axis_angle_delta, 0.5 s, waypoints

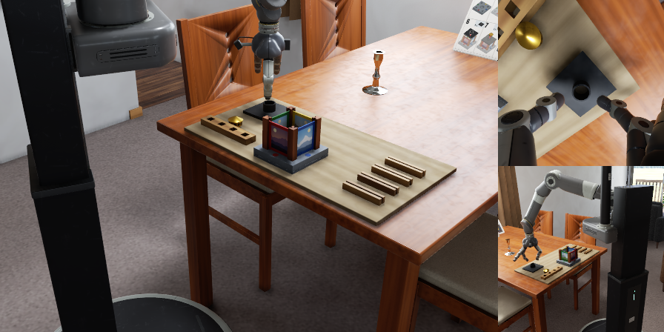R 545 383 101, -1 0 -100, 36 93 -1, 53, tips 0 -39 176, 30 125 157, 0 37 178, -30 122 159. Base. Camera -96 -1181 765, 30 82 -49, 94 -35 -1

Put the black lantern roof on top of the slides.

position: 0.2 0.3 -1.4; rotation: 0.45 -0.36 -0.82 0.8; gripper: 5.3; thumb: 0.0 0.0 0.0; index: 0.0 0.0 0.0; middle: 0.0 0.0 0.0; ring: 0.0 0.4 -0.4
base: 0.0 0.0 0.0
